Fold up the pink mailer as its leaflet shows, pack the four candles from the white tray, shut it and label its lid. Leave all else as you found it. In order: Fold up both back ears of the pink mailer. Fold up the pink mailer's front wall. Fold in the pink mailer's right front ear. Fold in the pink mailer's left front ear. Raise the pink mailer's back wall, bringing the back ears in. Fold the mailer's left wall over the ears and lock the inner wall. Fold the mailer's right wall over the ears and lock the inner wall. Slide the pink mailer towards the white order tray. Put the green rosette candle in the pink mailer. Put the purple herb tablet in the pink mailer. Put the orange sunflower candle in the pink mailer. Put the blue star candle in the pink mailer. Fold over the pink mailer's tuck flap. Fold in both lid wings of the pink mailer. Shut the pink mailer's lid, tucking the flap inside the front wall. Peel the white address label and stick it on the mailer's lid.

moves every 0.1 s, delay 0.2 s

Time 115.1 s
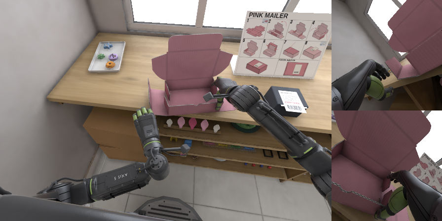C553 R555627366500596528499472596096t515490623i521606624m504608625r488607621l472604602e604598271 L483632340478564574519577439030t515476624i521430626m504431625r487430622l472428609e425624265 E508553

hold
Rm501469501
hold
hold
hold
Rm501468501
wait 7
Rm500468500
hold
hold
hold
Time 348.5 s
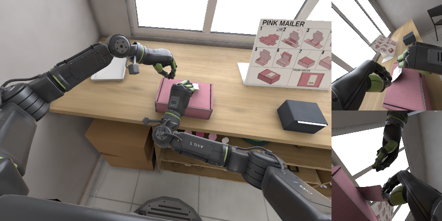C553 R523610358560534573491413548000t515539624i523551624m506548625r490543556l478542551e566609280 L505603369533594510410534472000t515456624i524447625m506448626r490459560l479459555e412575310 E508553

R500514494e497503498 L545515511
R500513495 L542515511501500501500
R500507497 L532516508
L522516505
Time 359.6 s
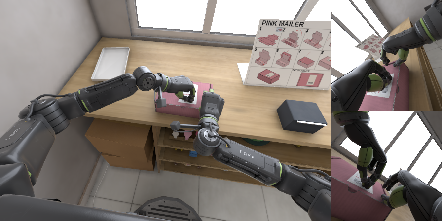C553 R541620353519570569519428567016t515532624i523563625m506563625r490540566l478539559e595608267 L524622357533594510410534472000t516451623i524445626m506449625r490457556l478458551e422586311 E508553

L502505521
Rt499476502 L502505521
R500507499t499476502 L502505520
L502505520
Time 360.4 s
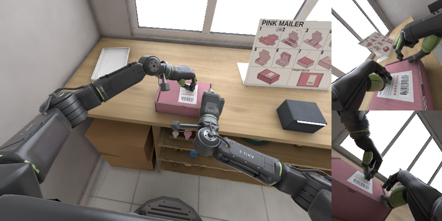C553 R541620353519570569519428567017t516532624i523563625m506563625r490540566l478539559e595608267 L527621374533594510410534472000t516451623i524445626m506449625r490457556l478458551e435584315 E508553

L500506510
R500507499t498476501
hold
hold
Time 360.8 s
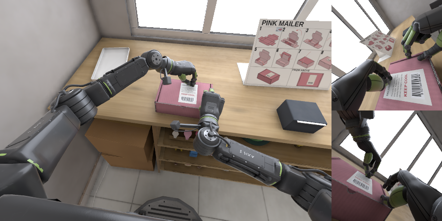C553 R541620353519570569520428567018t516531625i523563625m506563625r490540566l478539559e595608267 L528621379533594510410534472000t517451623i524445626m506449625r490457556l478458551e439584316 E508553

R500496499499500500500t497477501 L499496500499499501500
R500485499499500501500 L499485500498498501500
R500479499500501501500t498482501 L500476500499497501500
R502475496t499484499i500509500m500509500e503493506 L497474497500497501500t500494497
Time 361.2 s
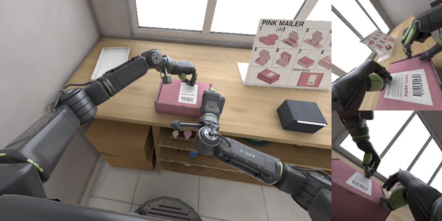C553 R541617352519570569520429567031t514517625i523563625m506563625r490540566l478539559e595607267 L528619379532594509411533470000t516452623i524445626m506449625r490457556l478458551e438582316 E508553

R512474490501501501500t501493499i500520500m500519500e513490500 L486474495500498500500t499504500i499498499m500496500r500501502l500501501
R523476485t502500499i500519500m500519500e523488491 L473476494t500519502i502483501m501482501r500501504l501501502
R528478483t502505500e527486487 L467477493t499532503i501473501m500470502r500502508l501502507
R529478483t501505500 L467478493t499533501i500476500m500478500l500502505
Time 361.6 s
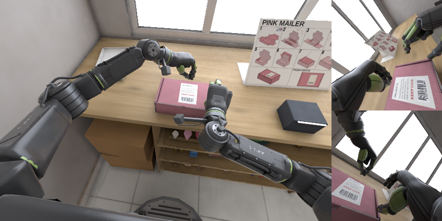C553 R546607349519570569522429567061t514504624i523580625m506580626r490540566l478539559e600604266 L522609377531595510411532467000t516457623i524441626m506444625r490458558l478459552e430578316 E508553

R528478483 L467479494t499522499i498486499m500483499l500501503
R528478483 L467478494r500500502l500500502
R528478483 L468478494r500500502e475489493
R526480483 L470480494t500502500
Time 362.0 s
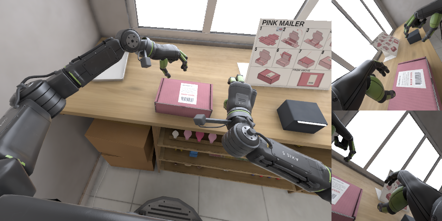C553 R559597342519570569522429567060t515509624i523584625m506584625r490540566l478539559e612597258 L508599375531595510411532467057t515489624i524417626m506417626r490460564l478461557e417574313 E508553

R516487489 L481487496l501500501
L494495498
hold
hold
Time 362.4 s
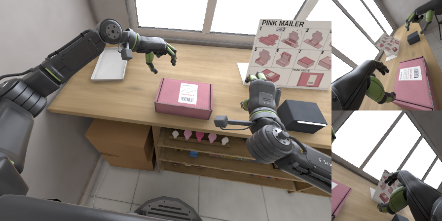C553 R566592337519570569522429567060t515509624i523584625m506584625r490540566l478539559e619591253 L499594374531595510411532467060t515491624i524416626m507415625r490460566l479461559e411572311 E508553

R500499499
hold
hold
L500498498
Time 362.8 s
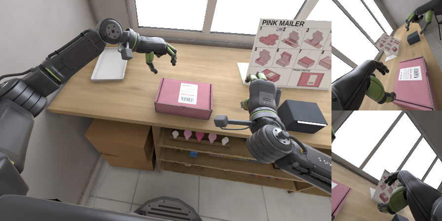C553 R566592337519570569522429567060t515509624i523584625m506584625r490540566l478539559e619591253 L499594374531595509411532467060t515491624i524416626m507415625r490460566l479461559e411572311 E508553

hold
hold
hold
hold
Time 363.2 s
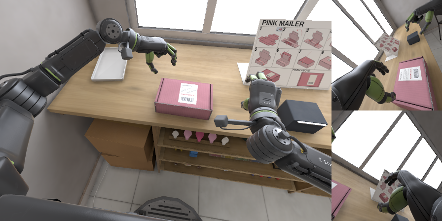C553 R566592337519570569522429567060t515509624i523584625m506584625r490540566l478539559e619591253 L500594374531595509411532467060t515491624i524416626m507415625r490460566l479461559e411571311 E508553

hold
hold
hold
hold
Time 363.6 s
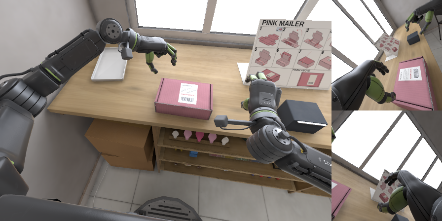C553 R566592337519570569522429567060t515509624i523584625m506584625r490540566l478539559e619591253 L500594374531595509411532467060t515491624i524416626m507415625r490460566l479461559e411572311 E508553

hold
hold
hold
hold
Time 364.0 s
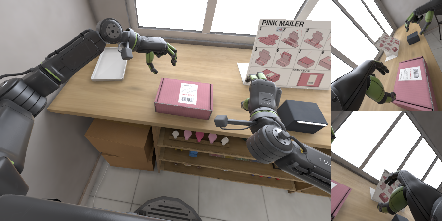C553 R566592337519570569522429567060t515509624i523584625m506584625r490540566l478539559e619591253 L499594374531595509411532467060t515491624i524416626m507415625r490460566l479461559e411572311 E508553

done
